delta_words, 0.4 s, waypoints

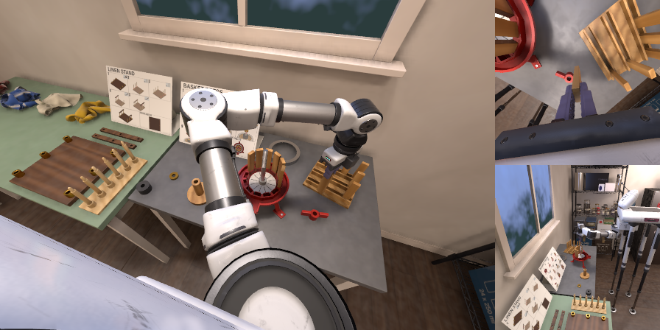R 271 486 366, 0 100 0, 86 0 52, 11. Base. Camera 692, 0 77 64, 100 0 0

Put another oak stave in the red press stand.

R left 139 up 35 near 29 cw 26 close 11
